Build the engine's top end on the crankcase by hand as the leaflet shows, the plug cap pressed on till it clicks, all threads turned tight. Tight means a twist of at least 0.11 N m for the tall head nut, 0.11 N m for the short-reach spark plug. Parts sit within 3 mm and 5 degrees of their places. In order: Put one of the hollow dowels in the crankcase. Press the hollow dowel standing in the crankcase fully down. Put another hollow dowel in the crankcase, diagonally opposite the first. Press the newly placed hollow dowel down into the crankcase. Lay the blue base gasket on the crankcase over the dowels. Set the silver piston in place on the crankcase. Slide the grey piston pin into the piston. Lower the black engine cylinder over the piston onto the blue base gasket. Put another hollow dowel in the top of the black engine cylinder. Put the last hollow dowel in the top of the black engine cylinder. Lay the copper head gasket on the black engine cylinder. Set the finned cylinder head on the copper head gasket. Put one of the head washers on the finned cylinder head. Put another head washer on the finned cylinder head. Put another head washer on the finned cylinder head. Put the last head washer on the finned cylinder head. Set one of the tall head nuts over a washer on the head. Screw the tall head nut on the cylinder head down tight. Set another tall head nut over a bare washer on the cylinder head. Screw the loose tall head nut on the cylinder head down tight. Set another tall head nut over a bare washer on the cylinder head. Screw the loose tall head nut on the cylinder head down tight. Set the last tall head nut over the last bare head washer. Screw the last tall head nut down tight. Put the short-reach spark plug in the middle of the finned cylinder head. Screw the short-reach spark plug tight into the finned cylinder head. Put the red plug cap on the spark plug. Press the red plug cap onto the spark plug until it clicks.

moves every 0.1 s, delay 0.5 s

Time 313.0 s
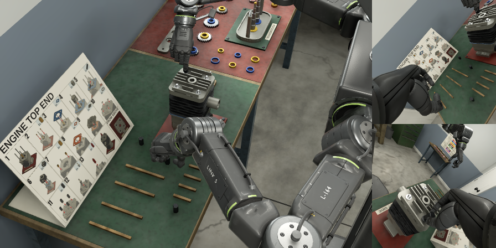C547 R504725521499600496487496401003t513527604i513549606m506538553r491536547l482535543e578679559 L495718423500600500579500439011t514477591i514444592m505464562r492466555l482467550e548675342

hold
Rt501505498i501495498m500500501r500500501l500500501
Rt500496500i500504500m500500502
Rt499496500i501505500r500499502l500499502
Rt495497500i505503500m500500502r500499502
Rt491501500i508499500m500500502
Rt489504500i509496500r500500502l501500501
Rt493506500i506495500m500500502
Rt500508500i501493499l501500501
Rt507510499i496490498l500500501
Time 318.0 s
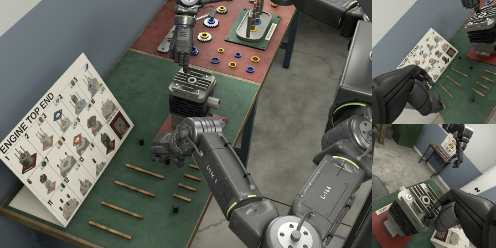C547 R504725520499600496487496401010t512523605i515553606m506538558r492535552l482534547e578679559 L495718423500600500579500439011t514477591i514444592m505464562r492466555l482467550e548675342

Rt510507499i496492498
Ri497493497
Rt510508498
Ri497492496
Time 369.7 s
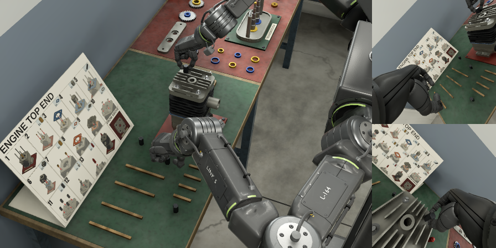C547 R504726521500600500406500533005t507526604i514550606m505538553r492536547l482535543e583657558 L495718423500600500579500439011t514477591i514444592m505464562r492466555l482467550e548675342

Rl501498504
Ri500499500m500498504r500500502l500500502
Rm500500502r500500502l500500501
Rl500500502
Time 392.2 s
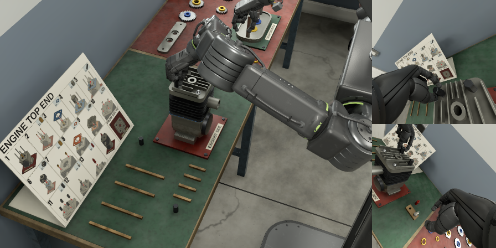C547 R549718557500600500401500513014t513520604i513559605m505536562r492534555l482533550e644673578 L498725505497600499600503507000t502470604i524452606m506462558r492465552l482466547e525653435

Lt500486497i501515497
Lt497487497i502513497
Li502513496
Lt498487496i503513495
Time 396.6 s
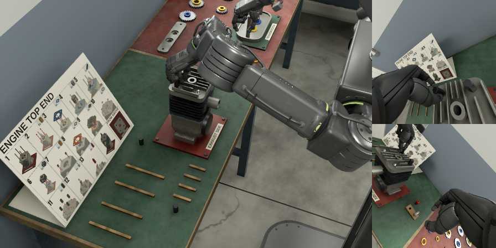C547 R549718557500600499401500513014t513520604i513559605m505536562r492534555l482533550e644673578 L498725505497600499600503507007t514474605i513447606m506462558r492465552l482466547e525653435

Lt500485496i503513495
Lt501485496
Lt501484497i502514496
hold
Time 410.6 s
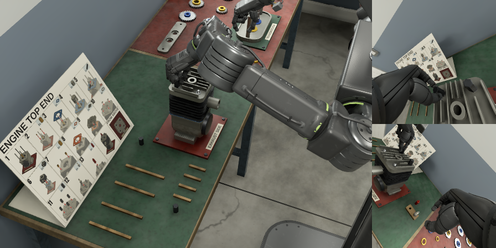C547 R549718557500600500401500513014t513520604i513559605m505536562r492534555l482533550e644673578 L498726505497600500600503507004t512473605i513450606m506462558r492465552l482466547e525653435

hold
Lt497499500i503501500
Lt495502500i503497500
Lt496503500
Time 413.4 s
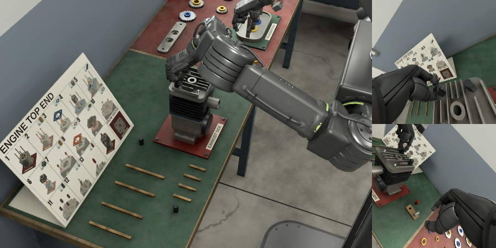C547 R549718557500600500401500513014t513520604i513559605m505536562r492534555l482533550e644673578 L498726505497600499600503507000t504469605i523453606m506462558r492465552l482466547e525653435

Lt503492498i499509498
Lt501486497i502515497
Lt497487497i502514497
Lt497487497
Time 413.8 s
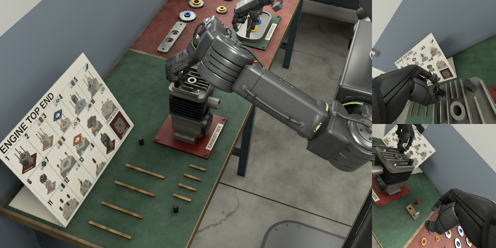C547 R549718557500600500401500513014t513520604i513559605m505536562r492534555l482533550e644673578 L498726505497600499600503507005t505473605i521448606m506462558r492465552l482466547e525653435

Li502513495
Lt499486496
Lt499486496i503513495
Lt499485496
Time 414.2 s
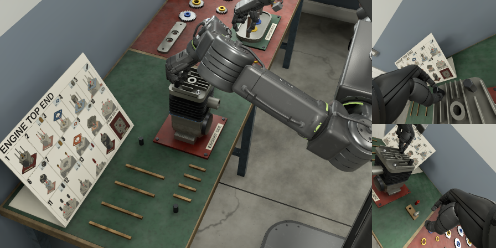C547 R549718557500600500401500513014t513520604i513559605m505536562r492534555l482533550e644673578 L498726505497600499600503507004t514473605i513450606m506462558r492465552l482466547e525653435

Lt500485496i503513496
Lt501485497
Lt502485497i501514496
Lt496497500i502503500
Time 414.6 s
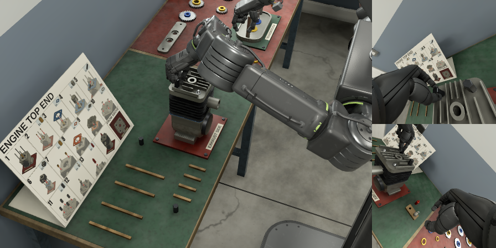C547 R549718557500600499401500513014t513520604i513559605m505536562r492534555l482533550e644673578 L498726505497600499600503507003t511472605i514451606m506462558r492465552l482466547e525653435

Lt495499499i503500499
Lt495501499i504498499
Lt498503499i502497499
L501500498t503506500i498495500
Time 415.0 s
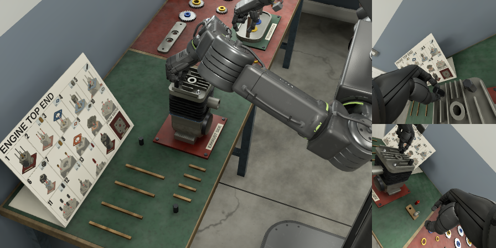C547 R549718557500600499401500513014t513520604i513559605m505536562r492534555l482533550e644673578 L498726505497600499600503507001t508470605i519452606m506462558r492465552l482466547e525653435

Lt509506500i492494500
Lt512505500i489496500
Lt509501500i492499500
Lt505495499i497506499
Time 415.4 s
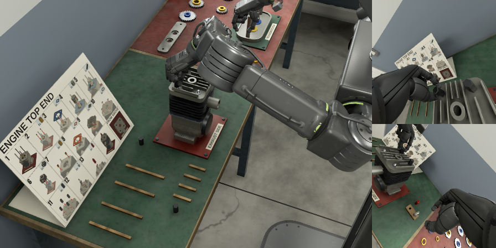C547 R549718557500600500401500513014t513520604i513559605m505536562r492534555l482533550e644673578 L498726505497600499600503507000t503469605i523452606m506462558r492465552l482466547e525653435

Lt501488498i500512498
Lt501485497i502514497
Lt497487497i502513497
hold
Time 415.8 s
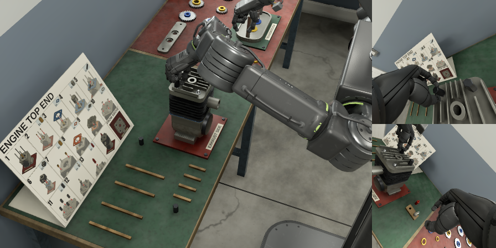C547 R549718557500600500401500513014t513520604i513559605m505536562r492534555l482533550e644673578 L498726504497600499600503507008t510475605i517446606m506462558r492465552l482466547e525654435

Lt497487496i502513496
Lt499486496i503513495
Lt499485496
Lt500485496
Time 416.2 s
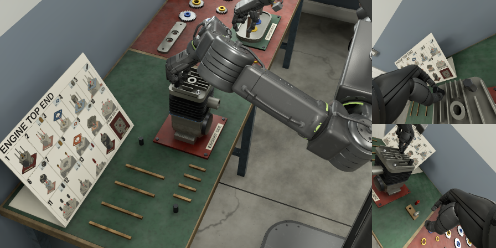C547 R549718557500600500401500513014t513520604i513559605m505536562r492534555l482533550e644673578 L498726504497600499600503507004t514472605i513450606m506462558r492465552l482466547e525654435

Lt501485496i501513495
Lt502485497i501513496
hold
Lt496498500i503502500
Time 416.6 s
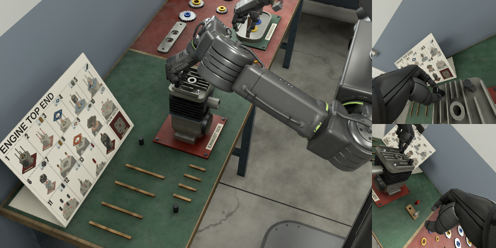C547 R549718557500600499401500513014t513520604i513559605m505536562r492534555l482533550e644673578 L498726505497600499600503507003t511472605i515451606m506462558r492465552l482466547e525654435

Lt494501499i504499499
hold
Lt500504500i500496500
L501499499t506506500i494494500
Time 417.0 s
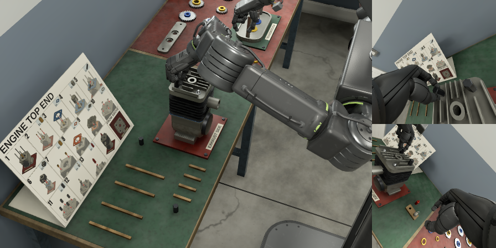C547 R549718557500600499401500513014t513520604i513559605m505536562r492534555l482533550e644673578 L498726505497600499600503507000t507470605i519452606m506462558r492465552l482466547e525654435

Lt511506500i489494500
Lt511504500
Lt507498500i495503500
Lt503491498i500510498
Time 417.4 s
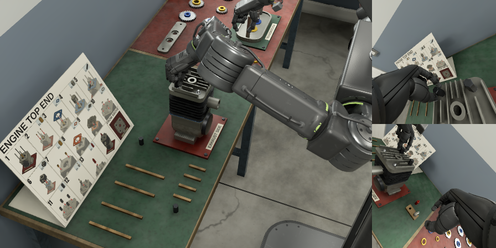C547 R549718557500600500401500513014t513520604i513559605m505536562r492534555l482533550e644673578 L497726504497600499600503507000t502469605i524452605m506462558r492465552l482466547e525654435

Lt501486497i502515497
Lt498486497i502513497
Lt497487497
Li502513496
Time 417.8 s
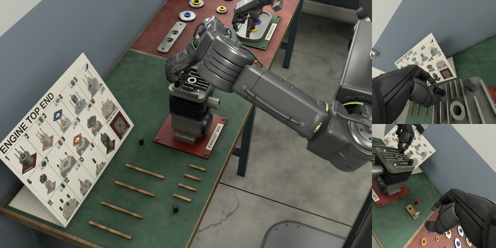C547 R549718557500600500401500513014t513520604i513559605m505536562r492534555l482533550e644673578 L498726505497600499600503507009t512475605i514445606m506462558r492465552l482466547e525654435

Lt498486496i502513495
Li502513495
Lt500485496i502513495
hold
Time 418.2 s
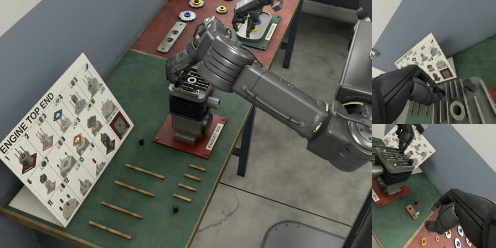C547 R549718557500600500401500513014t513520604i513559605m505536562r492534555l482533550e644673578 L498726505497600499600503507004t514472605i514450606m506462558r492465552l482466547e525654435

Lt502484497i501513496
hold
Lt497497500i503502500
Lt495500499i504500499
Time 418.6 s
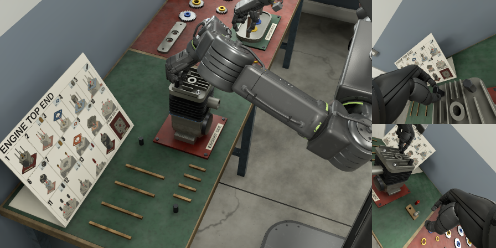C547 R549718557500600499401500513014t513520604i513559605m505536562r492534555l482533550e644673578 L498726505497600500600503507003t510472605i515451606m506462558r492465552l482466547e525654435

Lt495501499i505499499
Lt498503499i502497499
Lt503505500i496495500
Lt509506500i490494500
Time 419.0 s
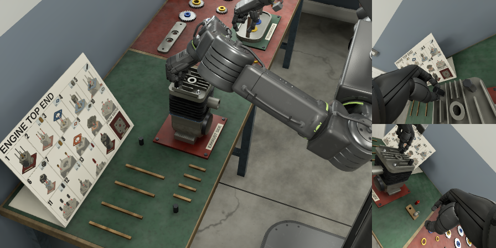C547 R549718557500600499401500513014t513520604i513559605m505536562r492534555l482533550e644673578 L498726505497600500600503507000t507469605i520452606m506462558r492465552l482466547e525654435

Lt512505500i489496500
Lt509500500i493500500
Lt504494499i498507499
Lt501487498i501513498
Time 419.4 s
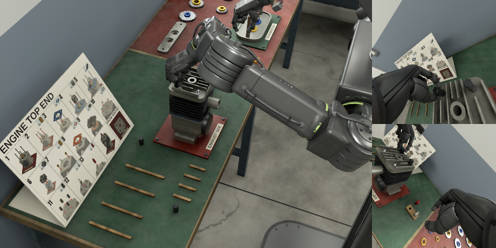C547 R549718557500600500401500513014t513520604i513559605m505536562r492534555l482533550e644673578 L497726504497600499600503507001t502470605i524451605m506462558r492465552l482466547e525654435

Lt500485497i502515497
Lt497487496
Lt497487496i502513496
Lt498486495i503513495
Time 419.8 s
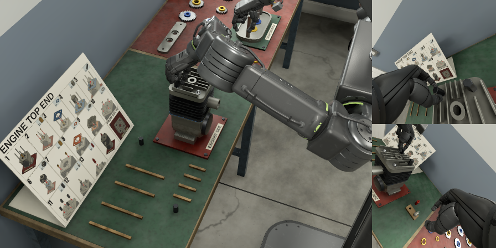C547 R549718557500600499401500513014t513520604i513559605m505536562r492534555l482533550e644673578 L498726505497600499600503507009t513476605i513445606m506462558r492465552l482466547e525654435

Lt499485496
Li504513495
Lt501484496
Li501513496
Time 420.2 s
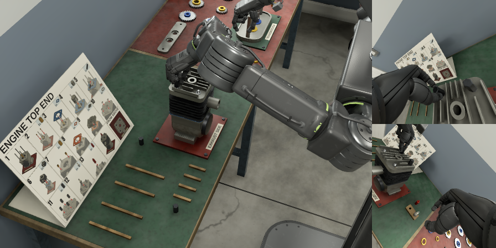C547 R549718557500600500401500513014t513520604i513559605m505536562r492534555l482533550e644673578 L498726505497600500600503507004t513473605i513450606m506462558r492465552l482466547e525654435

Lt503485497i499513496
Li498513496
Lt496499500i503501500
Lt495501500i505499500
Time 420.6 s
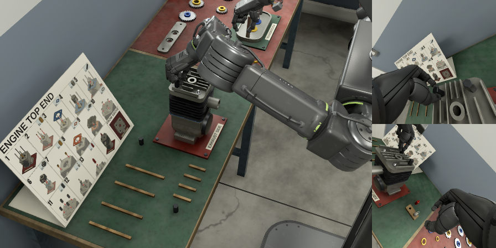C547 R549718557500600499401500513014t513520604i513559605m505536562r492534555l482533550e644673578 L498726505497600499600503507002t509472605i516451606m506462558r492465552l482466547e525654435

Lt496502499i504498499
Lt502504499i499495499
Lt508506500i493494500
Lt512506500i489494500
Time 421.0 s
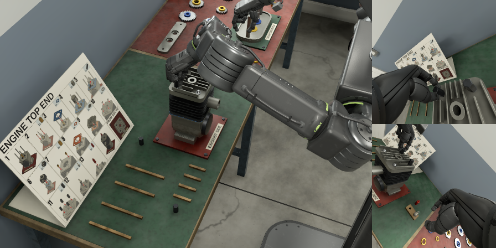C547 R549718557500600499401500513014t513520604i513559605m505536562r492534555l482533550e644673578 L498726505497600500600503507000t506469605i520453606m506462558r492465552l482466547e525654435

Lt510503500i491498500
Lt506497499i496504499
Lt502489498i500511498
Lt500485497i502515497
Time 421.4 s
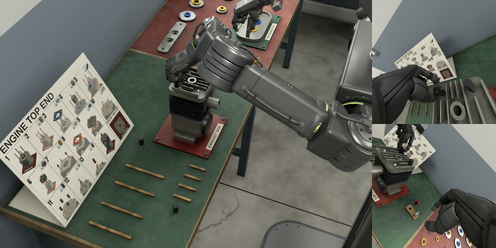C547 R549718557500600500401500513014t513520604i513559605m505536562r492534555l482533550e644673578 L497726504497600499600503507001t502470605i524451606m506462558r492465552l482466547e525654435

Lt497487497i502513497
Lt497487496
Li502513495
Lt498486496i502513495
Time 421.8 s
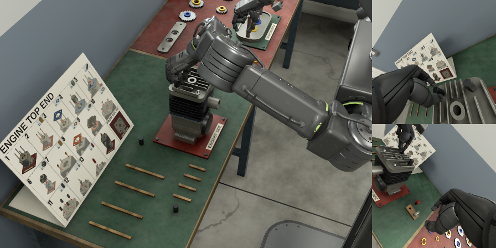C547 R549718557500600499401500513014t513520604i513559605m505536562r492534555l482533550e644673578 L498726505497600499600503507008t514475605i513447606m506462558r492465552l482466547e525654435

Lt499485496i503513495
hold
Lt500484497i503513496
hold
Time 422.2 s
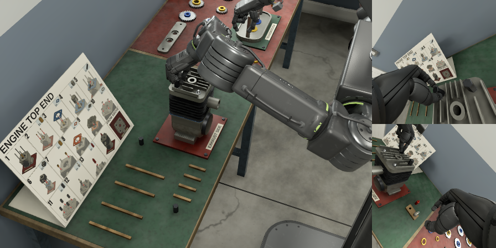C547 R549718557500600499401500513014t513520604i513559605m505536562r492534555l482533550e644673578 L498726505497600500600503507003t513472605i514450606m506462558r492465552l482466547e525654435

Li500514496
Lt497498500i502502500
Lt495501499i504499499
Lt495501499i504498499
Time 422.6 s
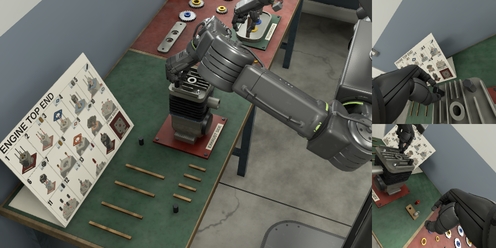C547 R549718557500600499401500513014t513520604i513559605m505536562r492534555l482533550e644673578 L498726505497600499600503507002t510472605i516451606m506462558r492465552l482466547e525654435

Lt499503500i501496500
Lt505506500i495494500
Lt511506500i490494500
Lt512505500i490496500
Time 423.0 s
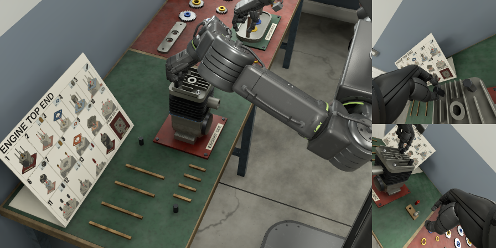C547 R549718557500600499401500513014t513520604i513559605m505536562r492534555l482533550e644673578 L498726505497600500600503507000t505469605i521453606m506462558r492465552l482466547e525654435

Lt508499499i494502500
Lt503492498i498509499
Lt500486497i501514497
Lt497486497i502514496
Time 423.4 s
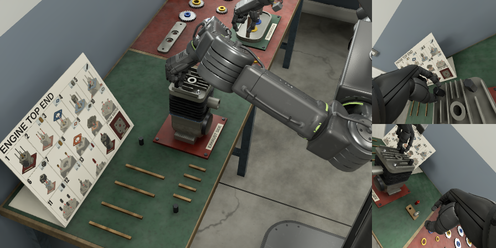C547 R549718557500600500401500513014t513520604i513559605m505536562r492534555l482533550e644673578 L497726504497600499600503507004t503472605i523449606m506462558r492465552l482466547e525654435

hold
hold
Lt499487496i503513496
Lt499486496
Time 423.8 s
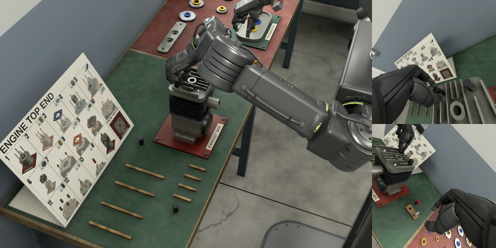C547 R549718557500600500401500513014t513520604i513559605m505536562r492534555l482533550e644673578 L498726505497600499600503507006t515474604i513448606m506462558r492465552l482466547e525654435

Lt499485496i503513495
L501500498i502513495
Lt501485497i502514496
Lt502485497
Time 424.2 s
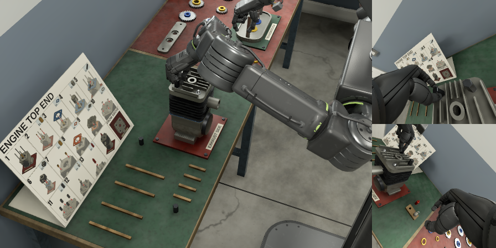C547 R549718557500600499401500513014t513520604i513559605m505536562r492534555l482533550e644673578 L498726505497600499600503507003t512472605i513450606m506462558r492465552l482466547e525654435

Lt497497500i503503500
Lt496500499i503500499
Lt495501499i504499499
Lt497503500i501497500
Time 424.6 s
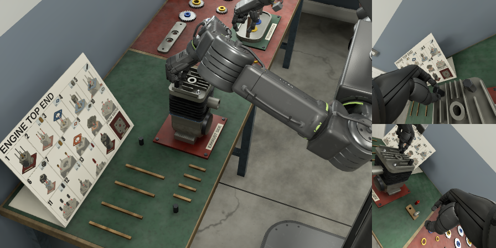C547 R549718557500600499401500513014t513520604i513559605m505536562r492534555l482533550e644673578 L498726505497600500600503507002t509471605i517451606m506462558r492465552l482466547e525654435

Lt502505500i497495500
Lt508506500i491494500
Lt512505500i489495500
Lt510502500i493499500
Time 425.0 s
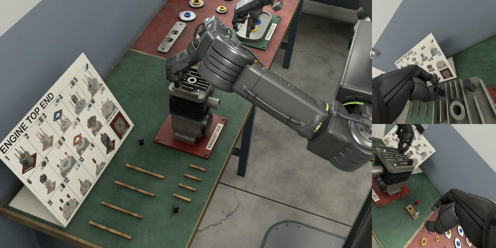C547 R549718557500600500401500513014t513520604i513559605m505536562r492534555l482533550e644673578 L498726505497600499600503507000t504469605i523452606m506462558r492465552l482466547e525654435

Lt505495499i497506499
Lt502488498i501513498
Lt501485497i502515497
Lt497487497i502513496
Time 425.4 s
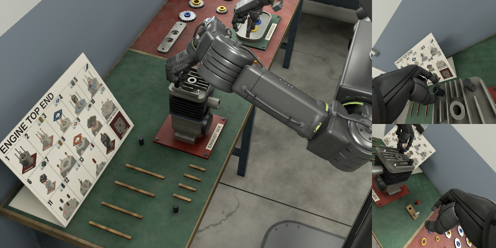C547 R549718557500600500401500513014t513520604i513559605m505536562r492534555l482533550e644673578 L498726505497600499600503507005t505473605i520448606m506462558r492465552l482466547e525654435

hold
Lt497487496i502513495
Li503513495
Lt499486496
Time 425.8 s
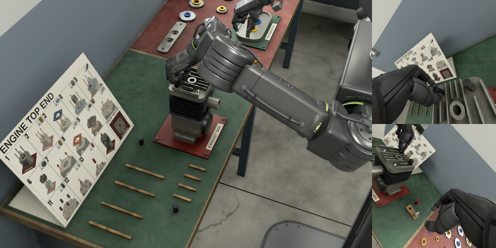C547 R549718557500600500401500513014t513520604i513559605m505536562r492534555l482533550e644673578 L498726505497600499600503507004t514473605i513449606m506462558r492465552l482466547e525654435

Lt500485496i503513495
Li501514496
Lt502485497i500514496
hold
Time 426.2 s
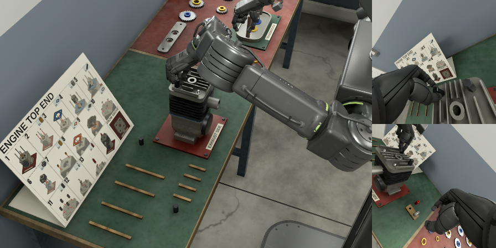C547 R549718557500600499401500513014t513520604i513559605m505536562r492534555l482533550e644673578 L498726505497600499600503507003t512472605i514450606m506462558r492465552l482466547e525654435

L500500498t496498500i503502499
Lt494501499i504499499
Li504498499
Lt500504500i500496500
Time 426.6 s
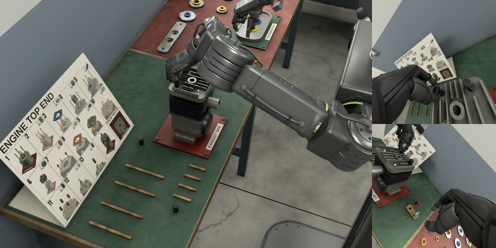C547 R549718557500600500401500513014t513520604i513559605m505536562r492534555l482533550e644673578 L498726505497600499600503507000t508470605i519451606m506462558r492465552l482466547e525654435

Lt507506500i494494500
Lt511506500i489495500
Lt511504500
Lt507499500i495503500
